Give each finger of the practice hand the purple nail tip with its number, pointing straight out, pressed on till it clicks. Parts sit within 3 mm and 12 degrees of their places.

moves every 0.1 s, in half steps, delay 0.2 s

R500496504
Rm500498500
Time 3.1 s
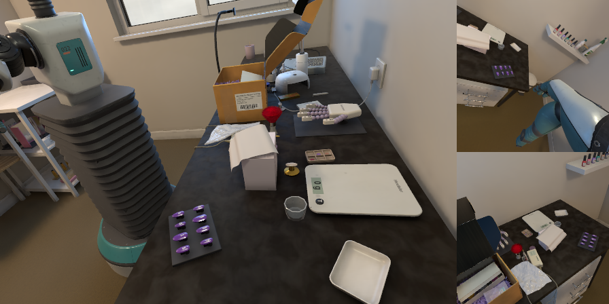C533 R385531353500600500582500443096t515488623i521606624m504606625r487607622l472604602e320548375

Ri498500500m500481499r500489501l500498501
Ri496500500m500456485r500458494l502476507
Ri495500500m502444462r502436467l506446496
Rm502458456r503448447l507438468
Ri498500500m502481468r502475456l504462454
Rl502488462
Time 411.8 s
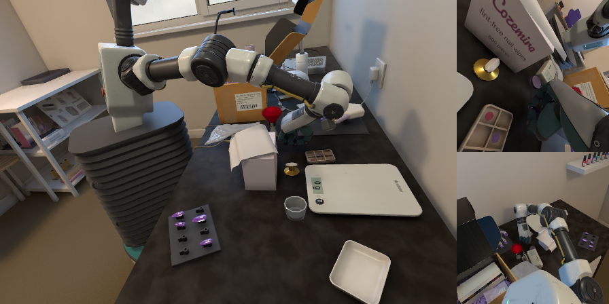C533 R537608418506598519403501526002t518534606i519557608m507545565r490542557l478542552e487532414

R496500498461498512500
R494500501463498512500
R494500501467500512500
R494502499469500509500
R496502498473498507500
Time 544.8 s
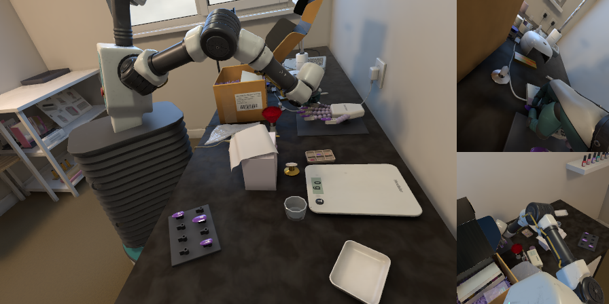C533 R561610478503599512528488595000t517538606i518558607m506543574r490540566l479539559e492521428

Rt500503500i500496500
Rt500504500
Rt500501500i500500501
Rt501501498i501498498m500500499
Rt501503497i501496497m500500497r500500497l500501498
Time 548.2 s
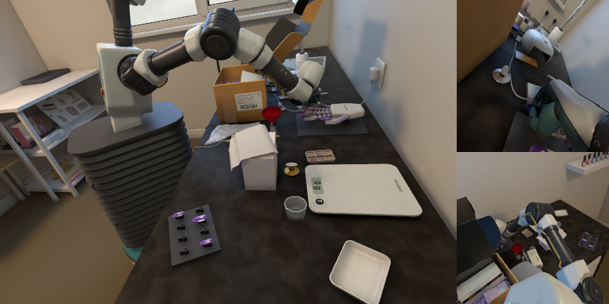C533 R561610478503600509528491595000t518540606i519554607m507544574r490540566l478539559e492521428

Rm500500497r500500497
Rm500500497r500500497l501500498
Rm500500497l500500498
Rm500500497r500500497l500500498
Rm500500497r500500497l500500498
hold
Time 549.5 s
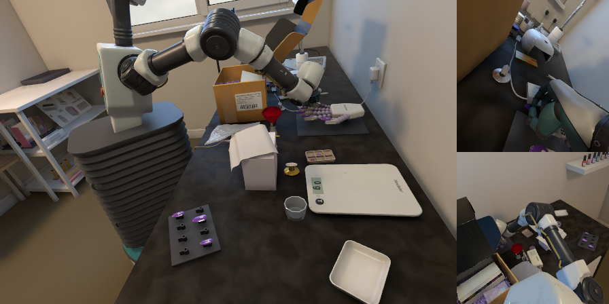C533 R561610478503600509528491595000t518540606i519554607m507544564r490541557l479541552e492521428

R498486500500500500500
hold
hold
Rt500503498i500497499r500501499
hold
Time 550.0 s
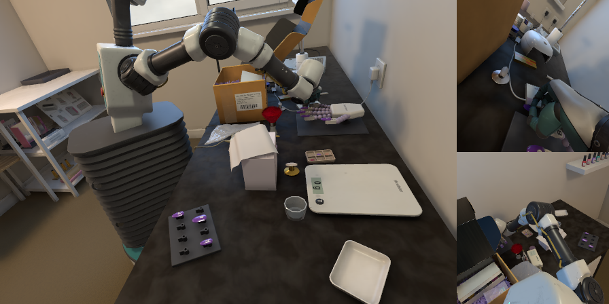C533 R561609478503600509528491596000t518541606i520553607m507545563r490542556l478542551e491520427

hold
R494496503502500500500
R490496505t500502499i500499499m500500502r500500502l500499501
R492496505502500500500t500497500i499503500m500500504r500499504l501497503
R494498503t500494501i499507501m500500507r500498508l501498507
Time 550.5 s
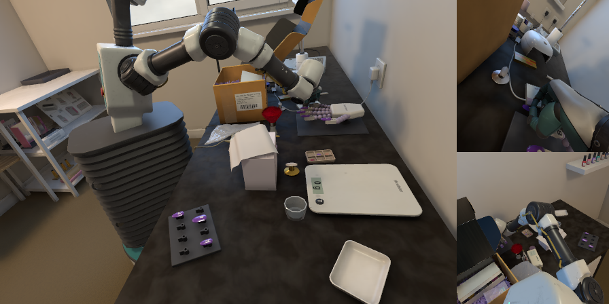C533 R560609478502600510528490595000t518541605i519552607m507545563r490543556l478542550e491520427

R498500500t500494501m499499509r500498505l501498507
R498502500
R498502500m500499504r500500502
R496502500t500499500m500500502r500500502l500500502
R496500500
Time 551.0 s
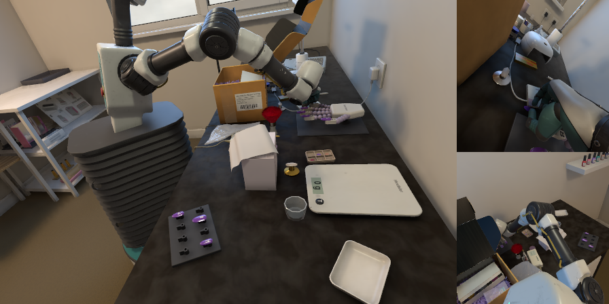C533 R560609478503599510528490595001t517535606i518559608m506544572r490541563l479539558e491520427

Rr500500502
hold
hold
Rt500505500i500495500
hold
R498498500t500504500
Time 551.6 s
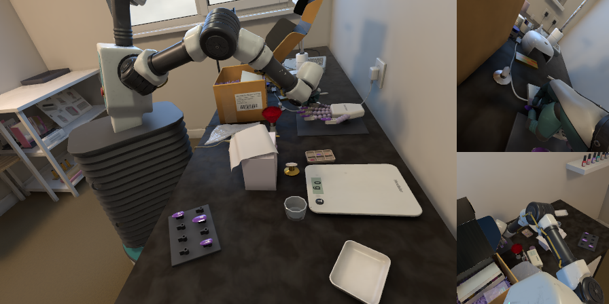C533 R560610478502599510528490595002t517534606i518560608m506543574r490541566l479539560e491521428

Ri500495500
Rt500501500
Rt500503500i500496500
Rt500500499i500499500
Rt501502498i501498499m500500498r500500499l500500498
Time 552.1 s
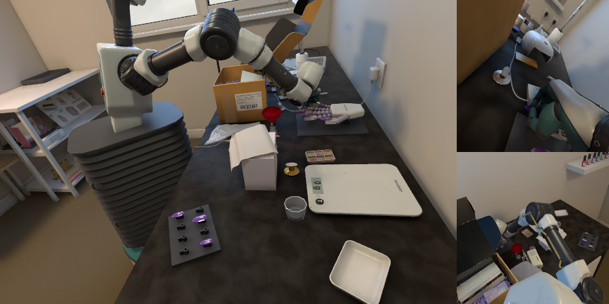C533 R560610478503599510528490595000t517539607i519553608m506543574r490541566l479539560e491521428

Rm500500497r500500497l501500497
Rt500503498i500497499m500500497
Rm500500497r500500497l501501497
Rm500500497r500500497
Rm500500497l500500498
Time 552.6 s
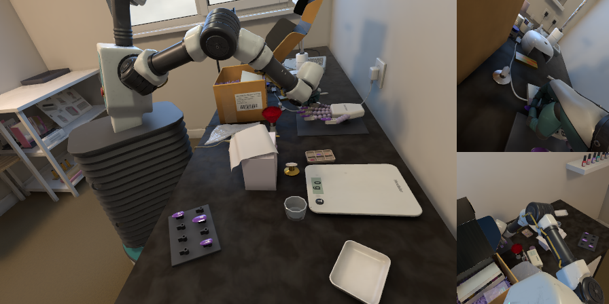C533 R560610478502599510528490595000t518539606i519553607m506543571r490541563l479539557e491521428

Rm500500497r500501498l500501498
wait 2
R494498499
R492498499
R488498499
R484498500498500500500
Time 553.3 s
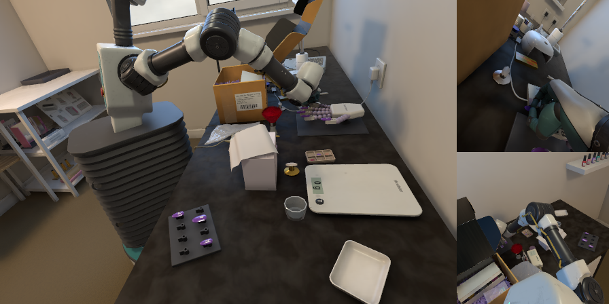C533 R560610478503599510528490595000t517539606i519553607m506544567r490542560l479541554e491521427

R480498500496500500500
R478498502496500500500
R480498502494500501500
R480498504494500501500
R482496504494500501500t501502499i500498499r499500499
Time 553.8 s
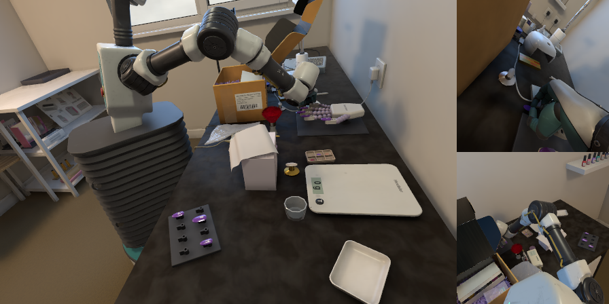C533 R556610478502600508528492596000t517539606i519553608m506544567r490542560l479541554e490519425

R486496502494500503500i500499499r499500500
R492496501m500500501
Rl500500501
hold
R496496500
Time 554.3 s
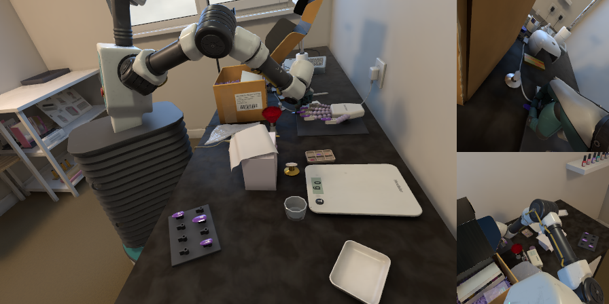C533 R554610478501600504528496596000t518539606i519553607m506544567r490541560l479541554e489518424

hold
hold
hold
Rt500501500
Rt499500500i500499500
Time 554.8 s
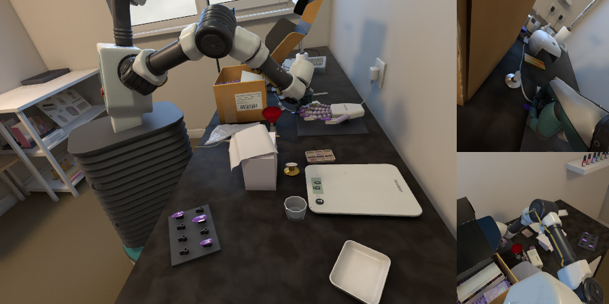C533 R554610478501600504528496596000t518539606i519553607m506544568r490541560l478541555e489518424

Rt500498500i500502500
Rt500495500i499506500
Ri499507500m500500502r500500502l500499502
Rm500501503l501498503
Rm500501504
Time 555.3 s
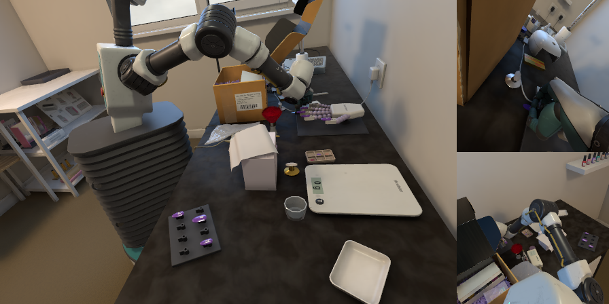C533 R554611478501600504528496596000t517536606i519556607m506544568r490541560l478541555e489518424

Rm500500502r500500502l501499503
R496496500500498500500m500500502r500500502
R492496503498492500500m500500502r500500502
R490496503498482500500r500500502
R492496503498472500500m500500502
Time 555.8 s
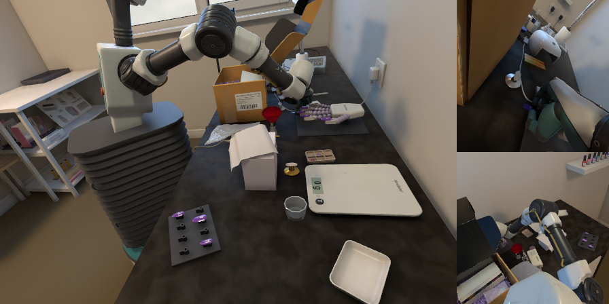C533 R553611478501600504528496596003t517534606i518560607m506544571r490541563l479539559e489518424

R494496503496466500500r500499501
R496494502496462498500r500499501
R496496502496462498500
R496496500496460500500
R496496502496460500500
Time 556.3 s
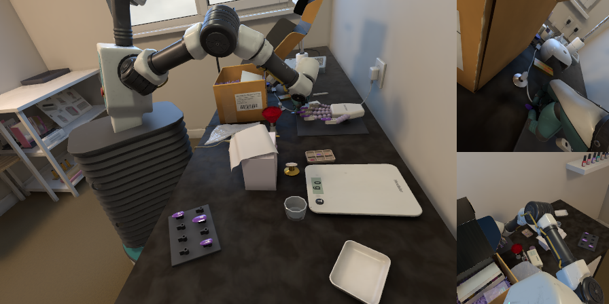C533 R552610479500600501504499600003t517534606i518560607m506544574r490541566l479539559e492519430

R496496502498460500500
R496496500498462500500
R496498500500464500500
R496498500500472500500
hold
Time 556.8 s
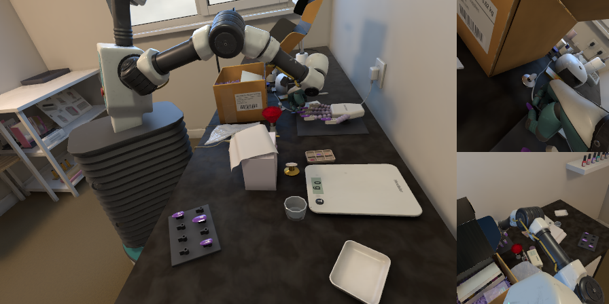C533 R552610479500600499467501594003t517534606i518560607m506544574r490540566l479539559e496524440

hold
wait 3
Rt500504500i500495500
R498496500
hold
Rt500502500i501495500
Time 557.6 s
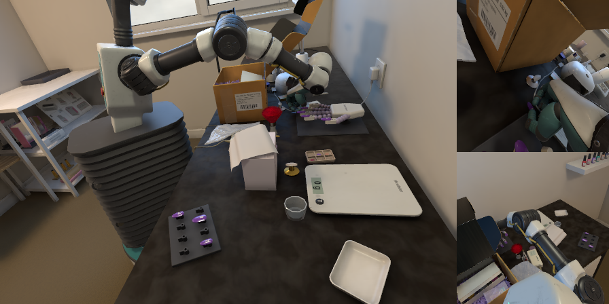C533 R552611479500600499458501591002t517535606i518559608m506544574r490540566l479539559e497526442

Rt500501501i501495500
Rt500497500i500499500
Rt500500499i500499499m500500499r500500499
Rt500502498i500498498m500500497r500500497l500500498
Rt501505498i501495498l501500497
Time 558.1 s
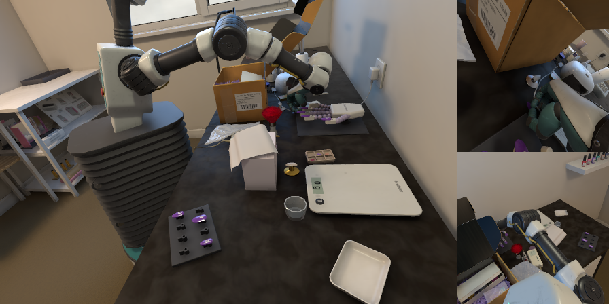C533 R552611479500600499458501591000t517537606i519553608m507544574r490540566l479539559e497526442

Rm500500497r500500497
Rt500503499i500497499m500500497r500500497l501501497
Rt500502499i500499499m500500497
R498496500m500500497r500501498
Rl500501499
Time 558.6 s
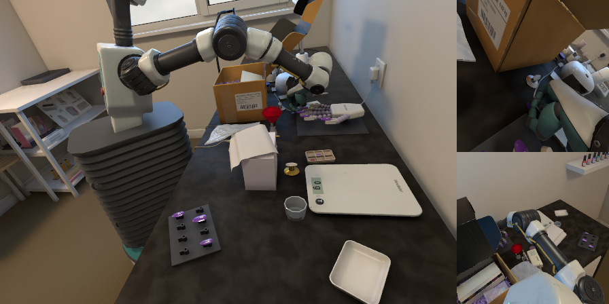C533 R552611479500600499458501591000t517538606i519552608m507544569r490540562l479539556e497526442

Ri500498499
hold
hold
hold
hold
hold
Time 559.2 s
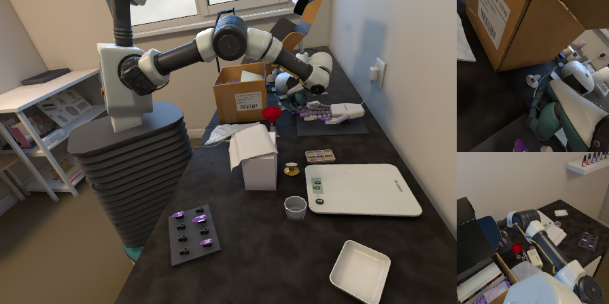C533 R552611479500600499458501591000t517538606i519552608m507544567r490541560l479540554e497526442

hold
R496494500
R496492500
R496488500
R496488500
R498490500
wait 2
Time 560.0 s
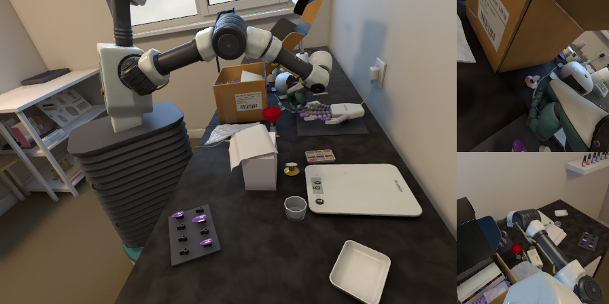C533 R552609479500600499458501591000t517538606i519552608m507544567r490541560l479540554e497525442

hold
hold
R496480500506504497500
R496464498512508497500
R498454496516512496500
R497456492514514498500
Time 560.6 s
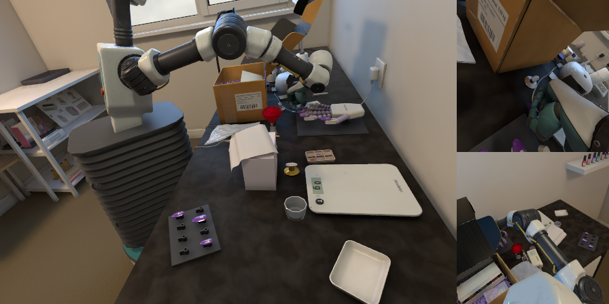C533 R552607479501600501460499592000t517538606i519552608m507544567r490541560l479540554e496523439

R498456484510520497500
R495456476508524497500
R492460467508526497500
R489466457506528497500
R488476449502526500500
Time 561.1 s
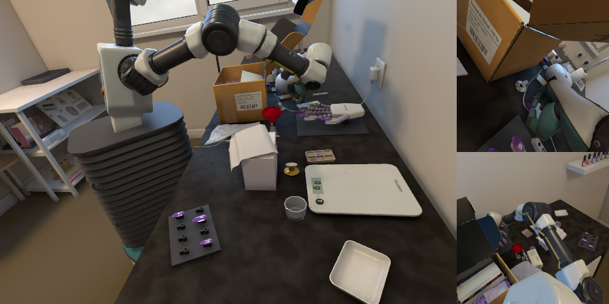C533 R552597476504599511475491596000t517538606i519552608m507544567r490541560l479540554e489518426

R486486441498520502500
R483492433497516506500
R482494426497516508500
R481492422497516510500
R483494421497514510500
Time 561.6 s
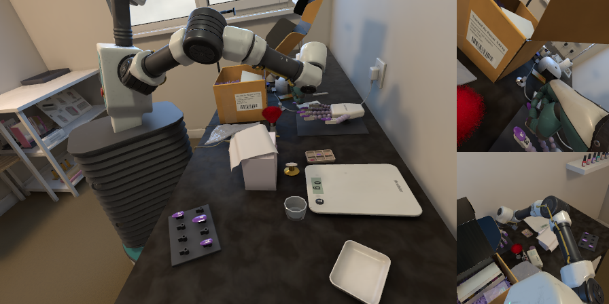C533 R550593461505599511494490599000t517538606i519552608m507544567r490541560l479540554e480521409

R485498421497514510500
R490502423495512511500
R497506422495512511500t500502500
R502508423495514511500m500500501
R504514429495512511500
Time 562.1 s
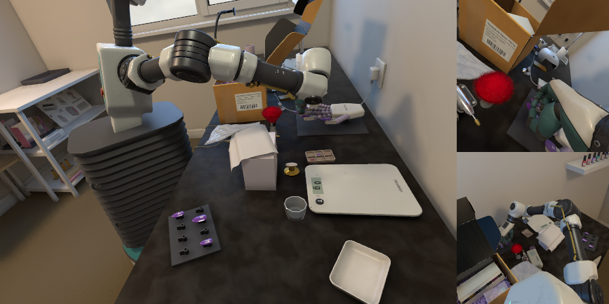C533 R547594443498600509506492599000t517538606i519552608m507544567r490541560l479540554e475527400

R505518435495510511500
R506530445495508509500i500497499l500500501
R505540455495508507500
R504546463495506507500
R503544474494504505500t501503498i501497498
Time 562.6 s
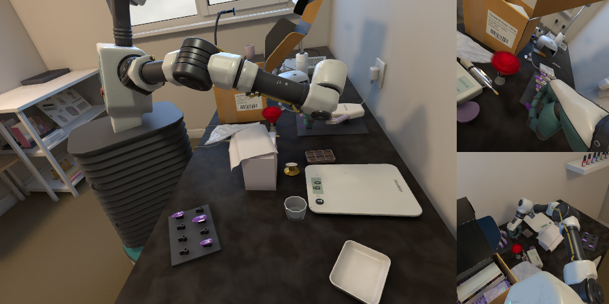C533 R549599425490599506517496598000t517538606i519552608m507544568r490541560l479540554e477531401

R500534486
R497520494
R496510498
R496504500
hold
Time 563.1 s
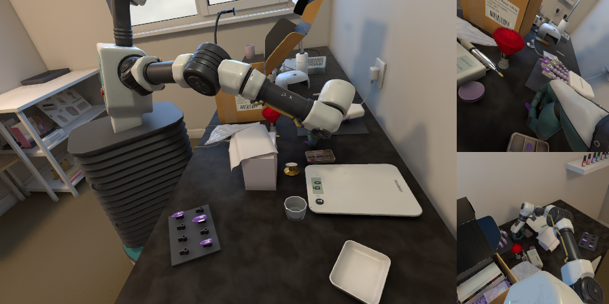C533 R550610419486599503520500598000t518538606i520551608m507544568r490541560l478540555e482536405

hold
hold
hold
hold
R494496501500516500500
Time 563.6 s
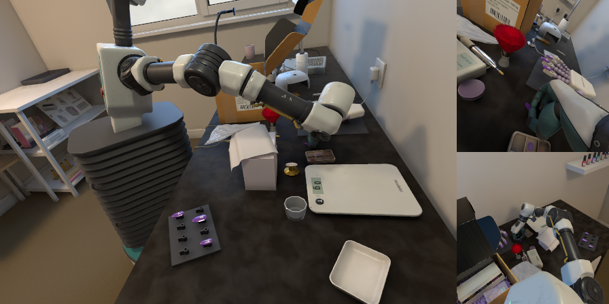C533 R550610419486599503520500598000t518538606i520551608m507544568r490541560l478540555e482536406

R496496500500528500500
R494496501500524500500
R496496500500510500500
hold
hold
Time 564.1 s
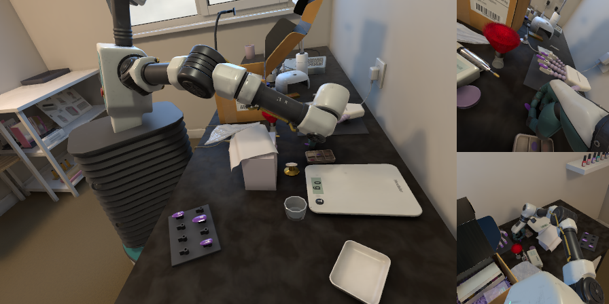C533 R550610418487599505532500595000t518538606i520551608m507544568r490541560l478540555e478536401

hold
Rt500502499i500499499
Rt500500501i500499500
Rt500498500i500502500
Rt500495500i500505500
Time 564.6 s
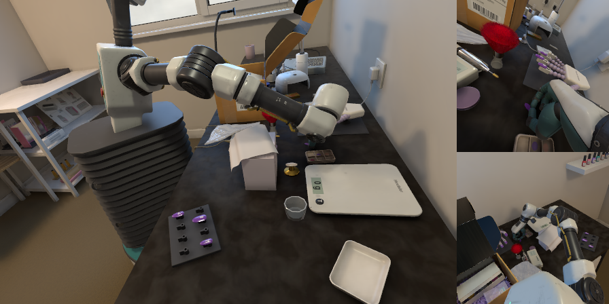C533 R550610418487599505533500594000t518538606i520552608m507544568r490541560l478540555e478536401

Rt500493501i499510500m500500502r500500501l500500501
Rt500497500i499507500m500500504r500499503l500499502
Ri499504500m500500505l501499503
Rr500499503l501499503
R494494503r500500502
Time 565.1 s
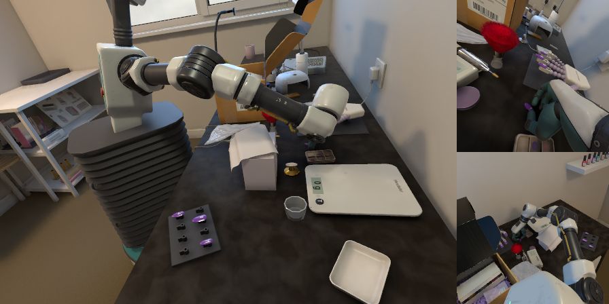C533 R550611418487599505533500594005t518532607i519560608m507544570r490541561l478540556e478536401

R494492503m499500501r500500502l500500502
R494488501500496498500r500500502
R494484501498490498500
R494480501496482496500m500500501
R492478503494474497500
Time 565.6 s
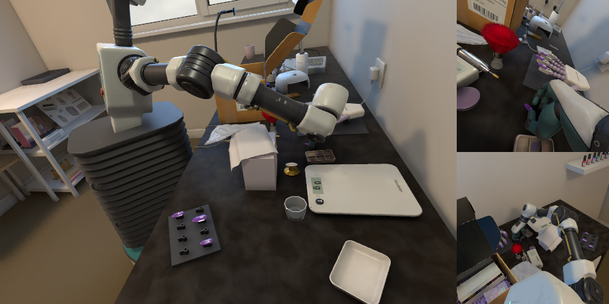C533 R550610418487599504531500595004t518533606i518560608m506544574r490540566l479539560e478536401

R492480503492470497500
R490484503492468497500
R490486505492468497500
R490488503492468497500
R490488503492466497500
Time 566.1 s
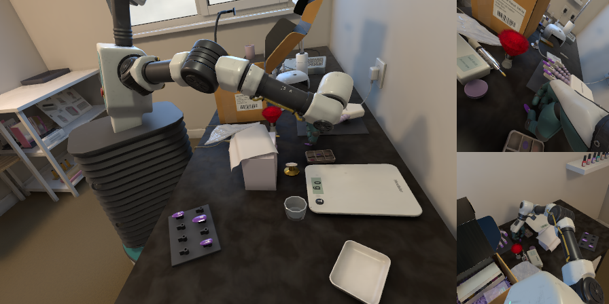C533 R550606418490599496508505600004t518533606i518560608m506544574r490540566l479539560e482533406

R490490503492466497500
R490490505491464495500
R488492503493462495500
R490492503494462497500
R490492503494462497500
